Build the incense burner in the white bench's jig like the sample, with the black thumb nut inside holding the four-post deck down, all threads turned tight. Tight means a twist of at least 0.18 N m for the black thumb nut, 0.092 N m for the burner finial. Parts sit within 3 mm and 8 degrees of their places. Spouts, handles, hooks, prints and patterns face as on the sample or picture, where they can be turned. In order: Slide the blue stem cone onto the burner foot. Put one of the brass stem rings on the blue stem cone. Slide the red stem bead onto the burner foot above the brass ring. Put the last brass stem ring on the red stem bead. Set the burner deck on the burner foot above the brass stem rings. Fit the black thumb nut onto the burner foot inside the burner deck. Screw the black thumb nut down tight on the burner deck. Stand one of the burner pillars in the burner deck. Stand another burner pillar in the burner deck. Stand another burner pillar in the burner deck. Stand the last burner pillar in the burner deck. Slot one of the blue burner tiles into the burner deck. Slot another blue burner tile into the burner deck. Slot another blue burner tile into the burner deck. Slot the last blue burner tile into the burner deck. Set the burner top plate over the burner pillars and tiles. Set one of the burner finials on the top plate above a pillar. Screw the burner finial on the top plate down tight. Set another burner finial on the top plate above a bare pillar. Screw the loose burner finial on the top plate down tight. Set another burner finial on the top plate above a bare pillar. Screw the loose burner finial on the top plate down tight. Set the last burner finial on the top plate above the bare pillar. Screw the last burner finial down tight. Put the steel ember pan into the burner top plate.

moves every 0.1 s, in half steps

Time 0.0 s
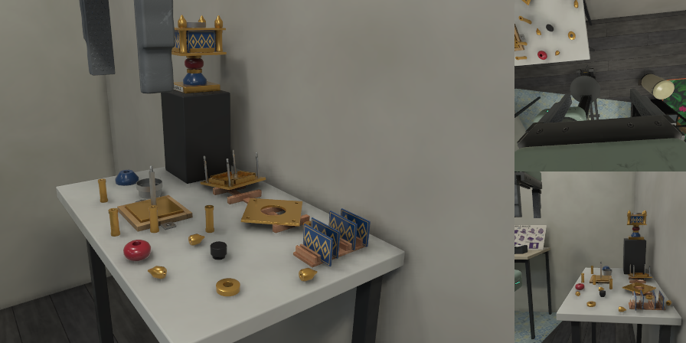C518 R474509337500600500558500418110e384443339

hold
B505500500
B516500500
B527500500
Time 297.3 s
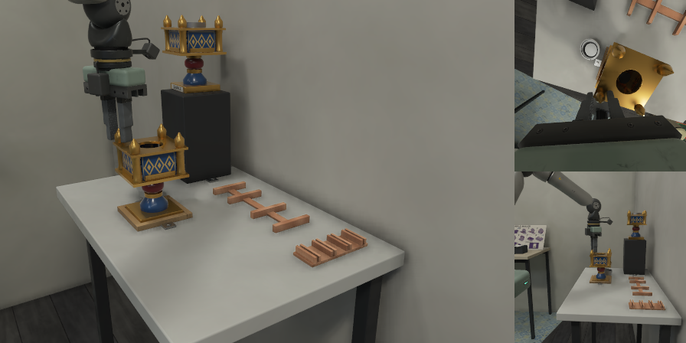C518 R435551450500600500590500457025e396451379

R500500500500394500500
R500500500500392500500
R500500500500392500500
R500500500500394500500e508500496
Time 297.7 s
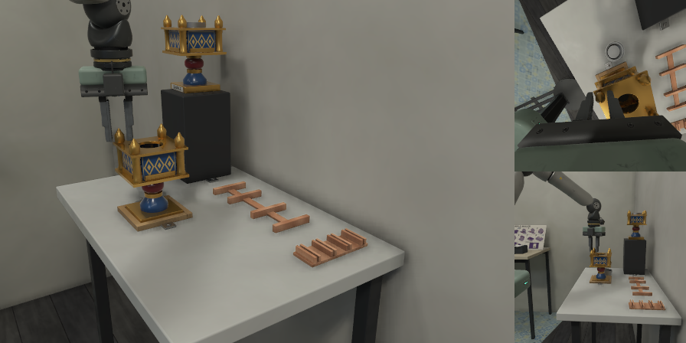C518 R435551450500600500593500536025e400451377

R501500498500394500500
R500500500500392500500
R500502500500392500500
R500500500501394498500
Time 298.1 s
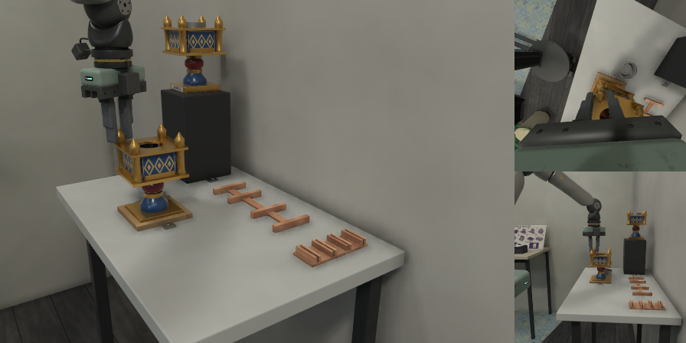C518 R435551449500600500538500593025e403452376

R500500500501394498500
R500500500500394500500
R500500500500392500500
R500500500500392500500
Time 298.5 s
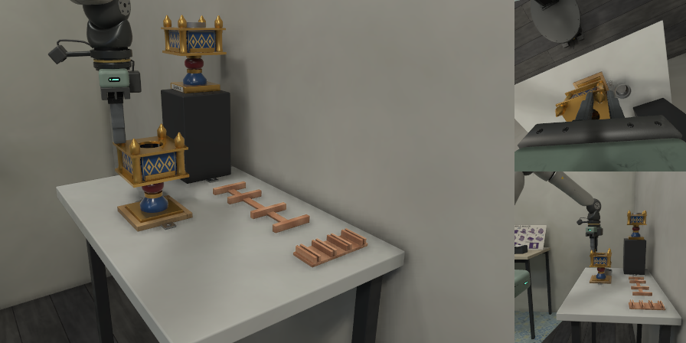C518 R435551450500600500459500591025e406452374

R500500500500396500500
R500500500500430500500
R500500500500472500500
R500500500
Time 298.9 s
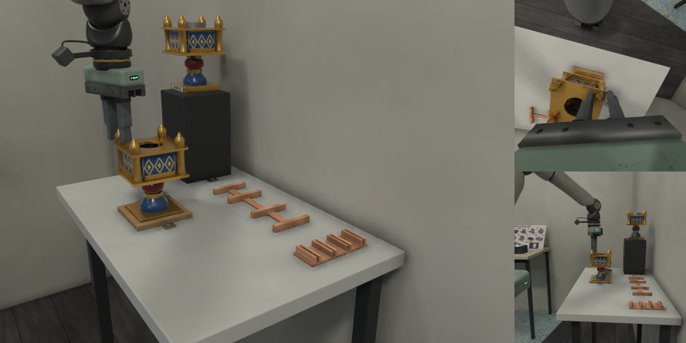C518 R435551449500600500419500558025e409453372

hold
hold
hold
R500500500500502500475
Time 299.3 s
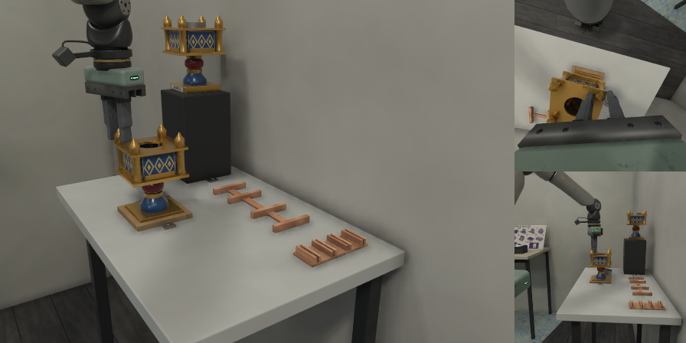C518 R435551449500600500419500558025e409453372

hold
R500500500500500500500
hold
R500500500500516500500
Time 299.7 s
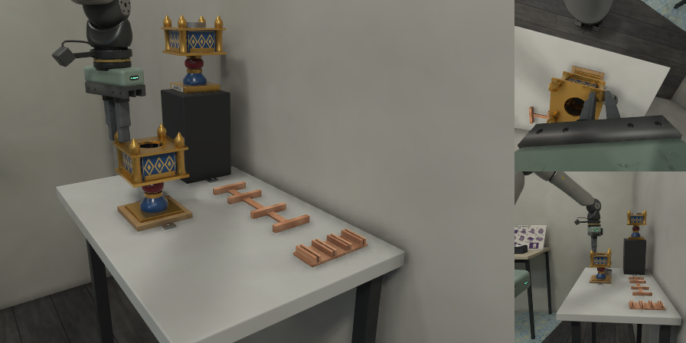C518 R435551449500600500420500560016e409453372

R500500500500558500500
R500500500500592500500
R500500500500606500500
R500500500500608500500
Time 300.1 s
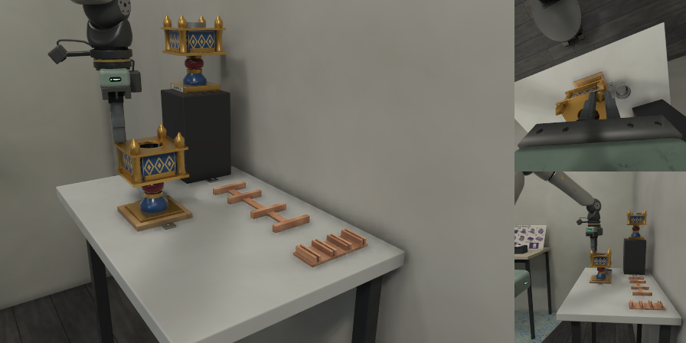C518 R435551449500600500476500597016e406452374

R500500500500608500500
R500500500500606500500
R500500500500606500500
R500500500500608500500
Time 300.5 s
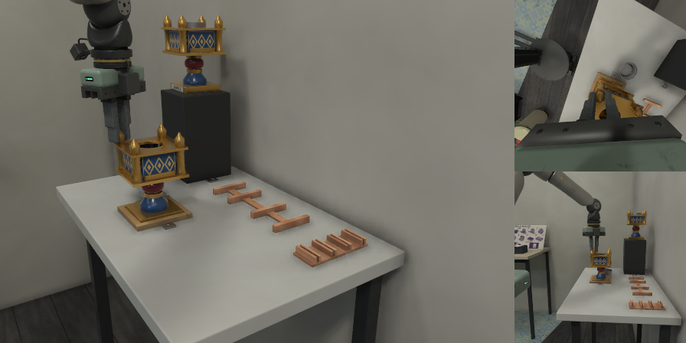C518 R435551449500600500554500584016e403452376

R500500500500608500500
R500500500500606500500
R500500500500606500500
R500500500500608500500e478500511
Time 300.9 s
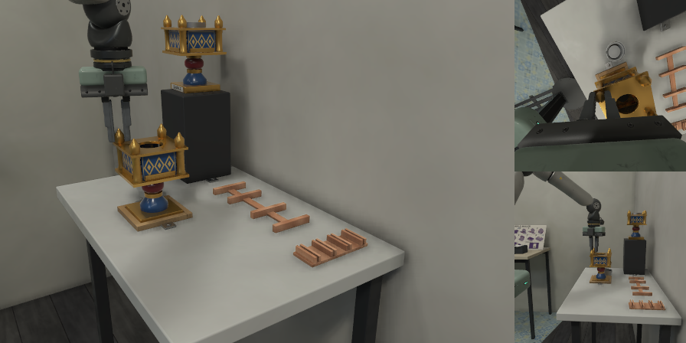C518 R435551449500600500598500519016e399451377

R500500500500608500500
R500500500500608500500
R500500500500606500500
R500500500500606500500
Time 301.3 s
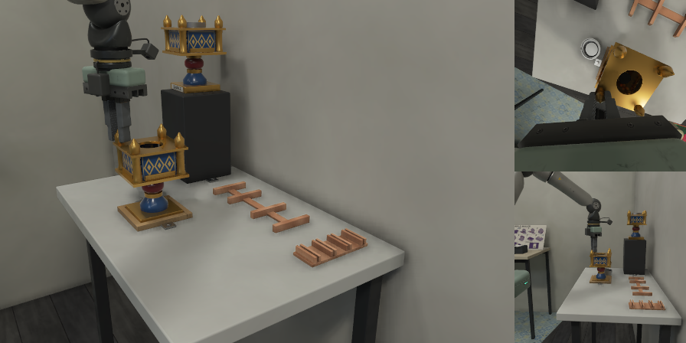C518 R435551449500600500581500442016e395451379

R500500500500608500500
R500500500500608500500
R500500500500606500500
R500500500500606500500
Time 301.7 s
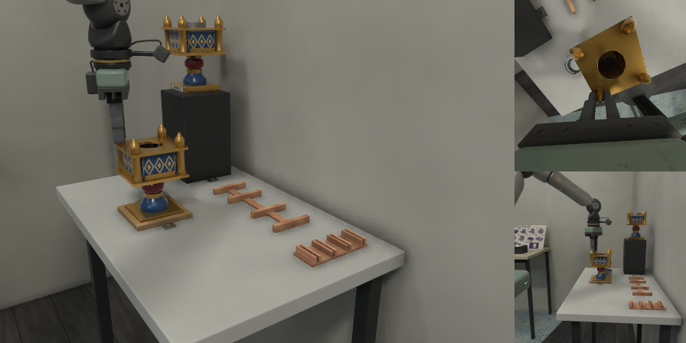C518 R435551449500600500514500401016e392452381

R500500500500608500500
R500500500500608500500
R500500500500606500500
R500500500500608500500
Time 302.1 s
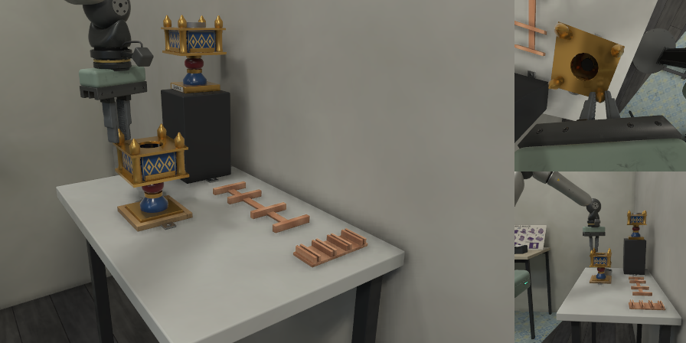C518 R435551449500600500438500422016e389452383

R500500500500608500500
R500500500500606500500
R500500500500606500500e477506515
R500500500500608500500
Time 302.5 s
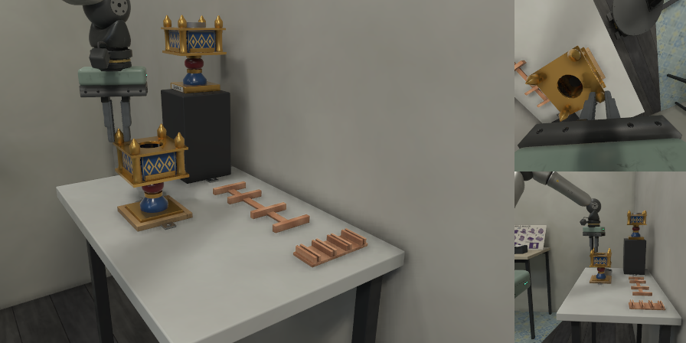C518 R435551449500600500400500492016e385453385

R500500500500608500500
R500500500500590500500
R500500500500548500500
hold
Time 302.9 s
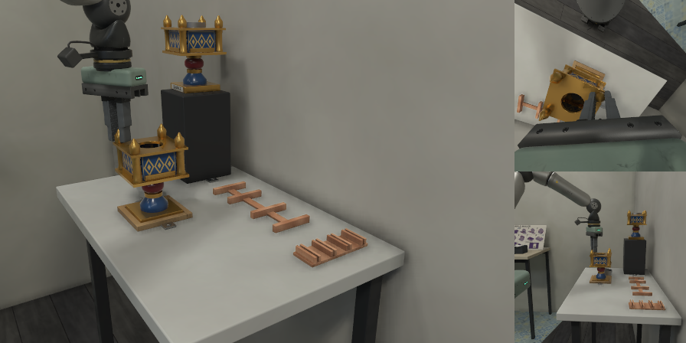C518 R435551449500600500410500543016e382454388

hold
R500500500500500500510
R500500500500500500509
R500500500500496500500
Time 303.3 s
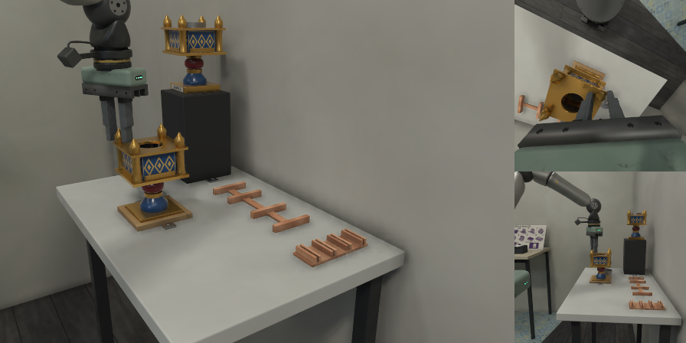C518 R435551449500600500410500543025e382454388

R500500500500464500500
R500500500500424500500
R500500500500404500500
R500500500500398500500
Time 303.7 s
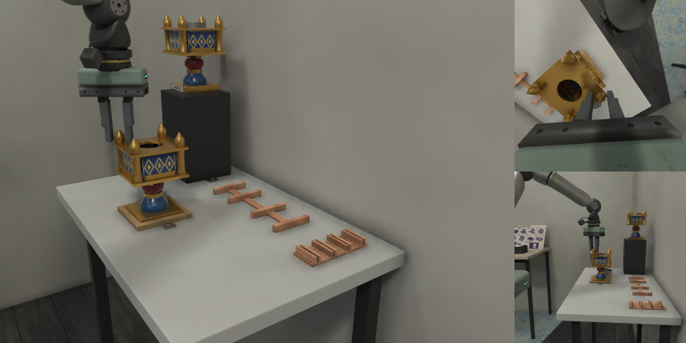C518 R435551450500600500401500487025e384453386

R500500500500398500500
R500500500500398500500
R500500500500398500500
R500500500500398500500
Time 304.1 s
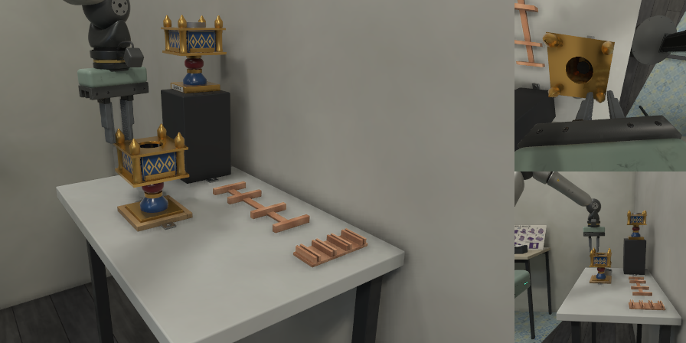C518 R435551449500600500438500421025e388452383

R500500500500398500500
R500500500500398500500
R500500500499398502500
R500500500499398502500
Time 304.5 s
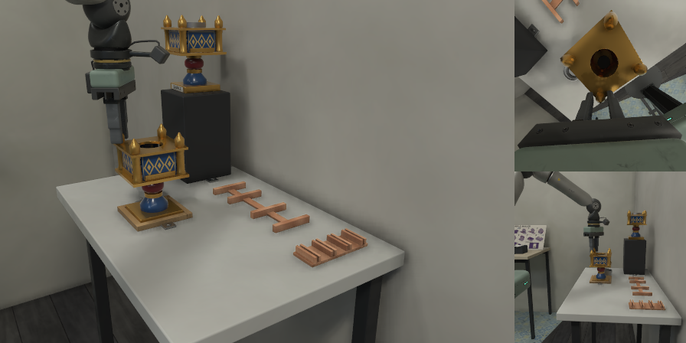C518 R435551450500600500511500401025e392452381

R500500500500398500500
R500500500500398500500
R500500500500398500500
R500500500500398500500
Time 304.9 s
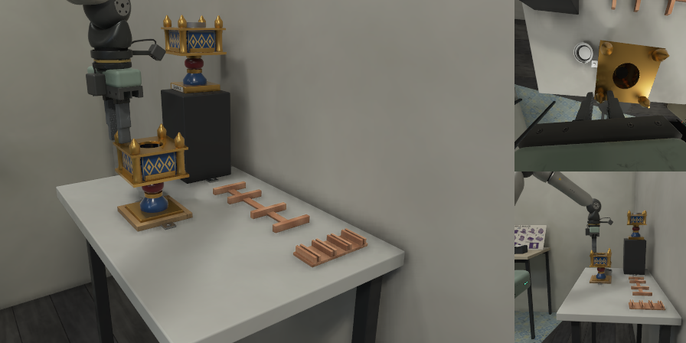C518 R435551450500600500578500437025e395452380

R500500500500398500500
R500500500500398500500
R500500500500398500500
R500500500500398500500
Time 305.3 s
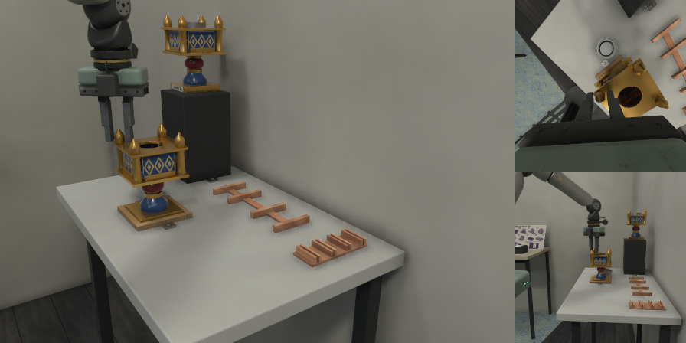C518 R435551449500600500600500509025e398451378

R500500500500398500500e508500496
R500500500500398500500
R500500500500398500500
R500500500500398500500
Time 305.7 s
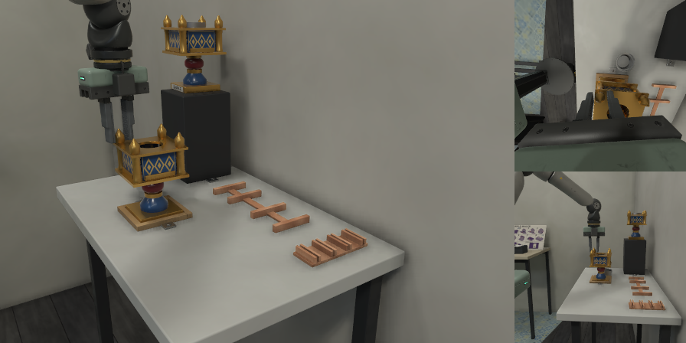C518 R435551450500600500564500576025e401452377

R500500500500398500500
R500500500500400500500
R500500500500432500500
R500500500500474500500
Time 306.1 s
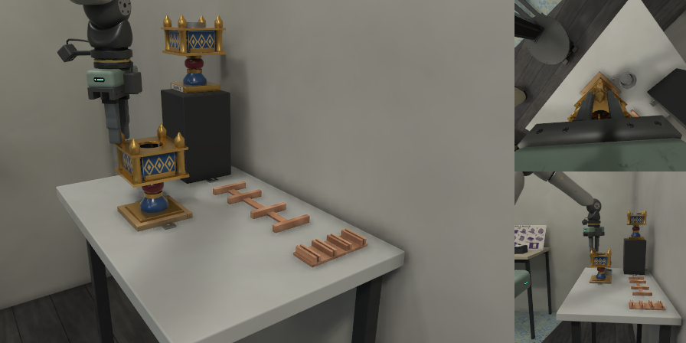C518 R435551450500600500511500599025e404452375

hold
hold
R500500500500500500475
hold
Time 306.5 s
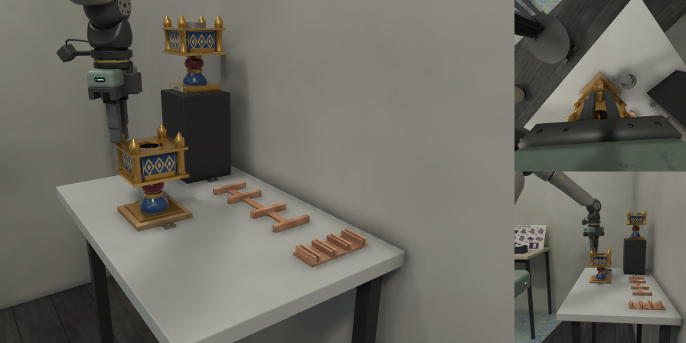C518 R435551449500600500510500599017e404452375

hold
hold
R500500500500518500500
R500500500500558500500
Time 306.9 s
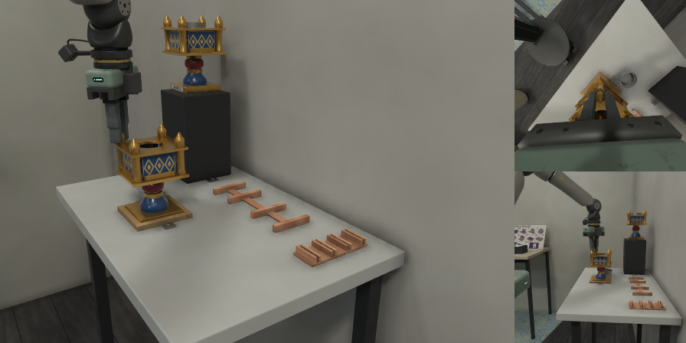C518 R435551449500600500521500598017e404452375

R500500500500590500500
R500500500500602500500
R500500500500604500500
R500500500500606500500
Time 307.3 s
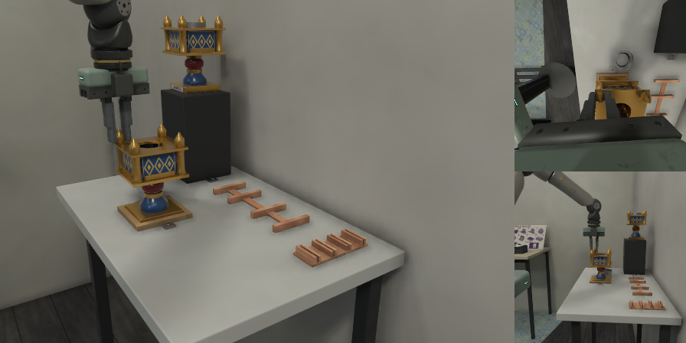C518 R435551449500600500583500555017e401452377

R500500500500606500500
R500500500500604500500
R500500500500604500500
R500500500500606500500
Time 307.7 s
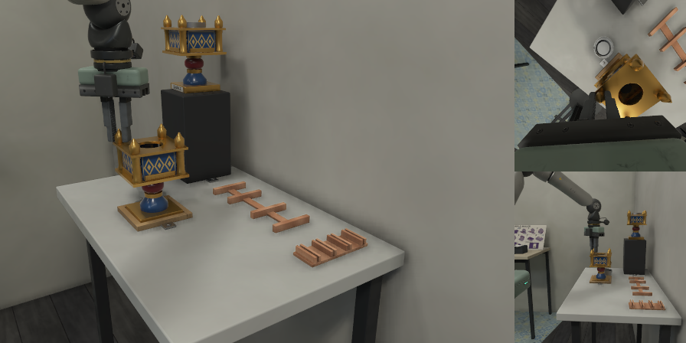C518 R435551449500600500598500479017e398451378

R500500500500604500500
R500500500500604500500
R500500500500604500500
R500500500500606500500
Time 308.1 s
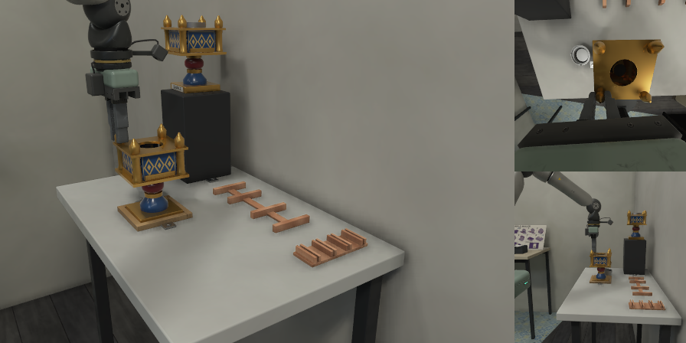C518 R435551449500600500554500416017e395451380

R500500500500606500500e480502512
R500500500500604500500
R500500500500604500500
R500500500500606500500
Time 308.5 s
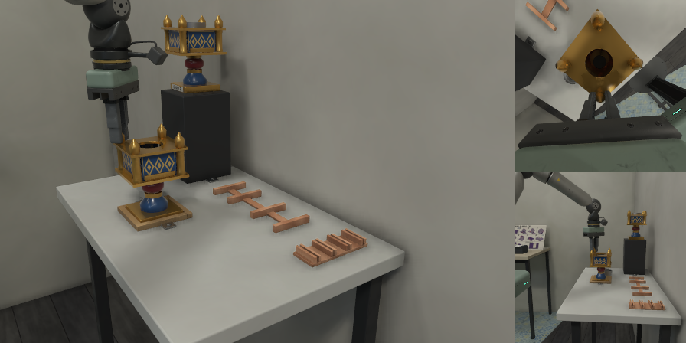C518 R435551449500600500477500403017e391452382

R500500500500604500500
R500500500500604500500
R500500500500596500500
R500500500500574500500
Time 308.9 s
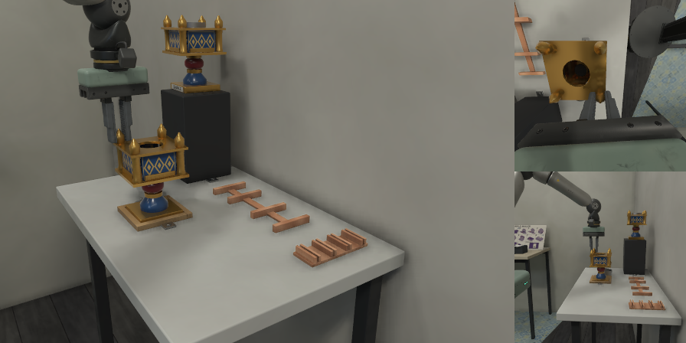C518 R435551449500600500418500442017e388452384

R500500500500548500500
R500500500500524500500
hold
hold
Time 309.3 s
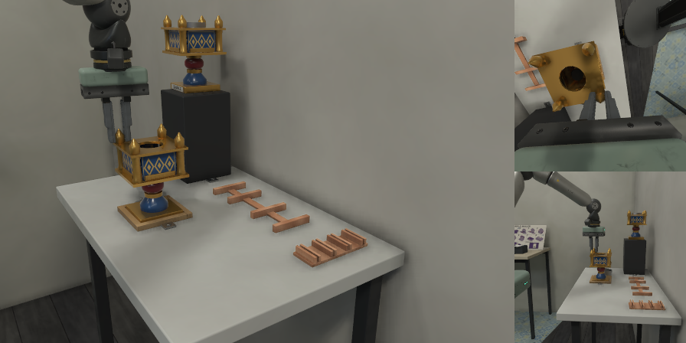C518 R435551449500600500411500455016e387452384

R500500500500502500510
R500500500500502500509
hold
hold
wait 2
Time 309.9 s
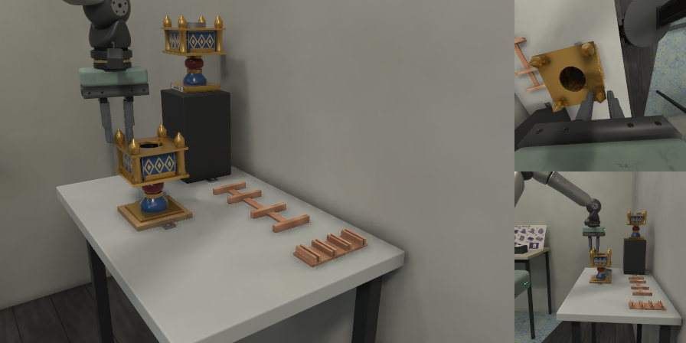C518 R435551449500600500410500456025e387452384

R500480500500500500540
R501460506500498500540
R503456528495490496530
R504470552491482492500
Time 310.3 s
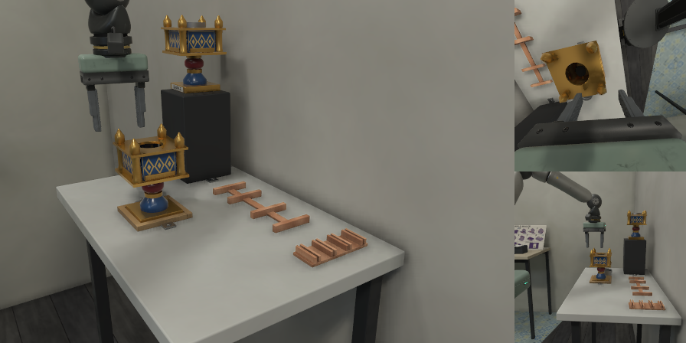C518 R436545452501600499412501453067e386452384

R504522552489476491500
R507574539488474490500
R514596540486474489500
R521594546486474489500
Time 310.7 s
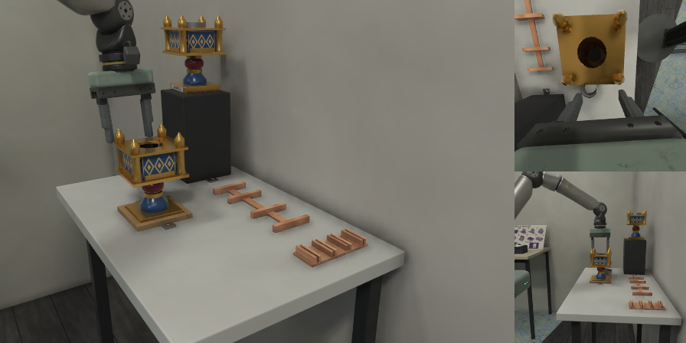C518 R437556462510599490422501437067e387461398

R526588544488474490500
R522584539489476491500
R514568524492482494500
R508546509497488495500
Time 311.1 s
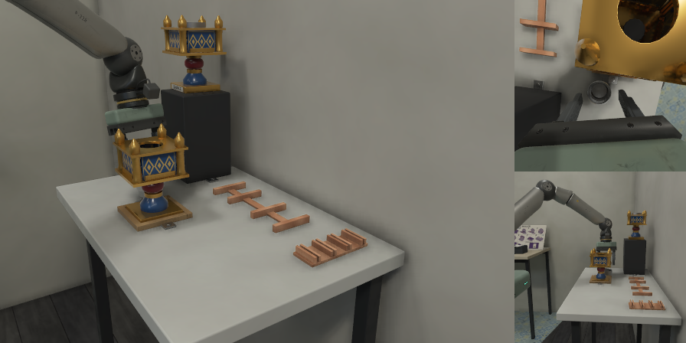C518 R442574470518597484434500425067e389474412

R503522503
R500508500498498499500
hold
hold
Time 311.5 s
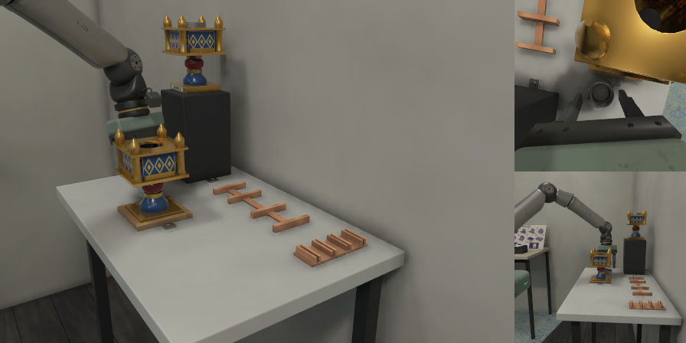C518 R442577470520597483436500423067e389476414

hold
hold
R500508500
R500518500
R500520500
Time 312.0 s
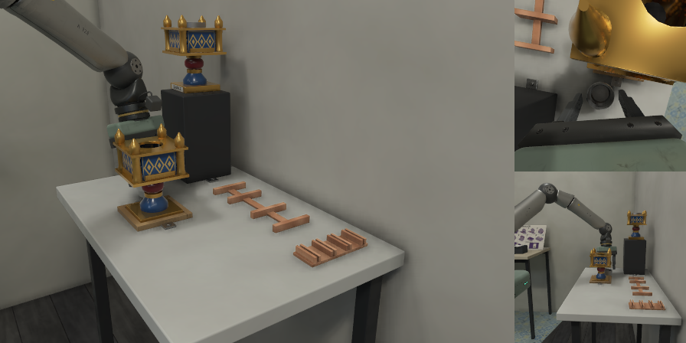C518 R442580470520597483436500423067e389476414

R500516500
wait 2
R500500500
hold
R500500500500500500460
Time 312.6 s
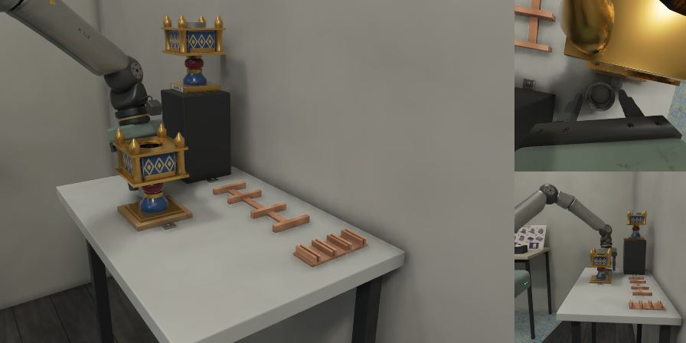C518 R442581470520597483436500423067e389477415

R500500500500500500460
R500500500500500500460
R500500500500500500490
R500498500500500500490
R500482500500498500490
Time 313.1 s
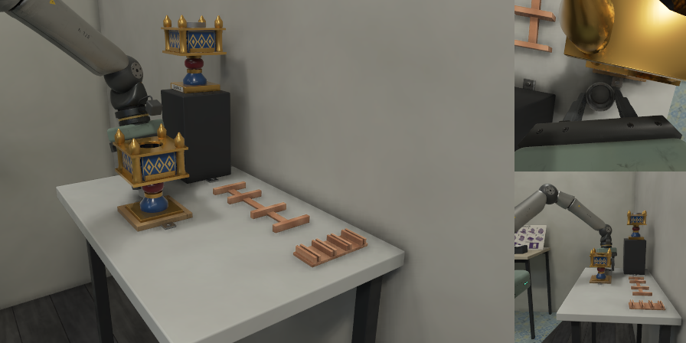C518 R442581470520597483436500423053e389477415

R502460501500494500500
R502434501500488500500
R501418498500484500500
R501408496500480500500
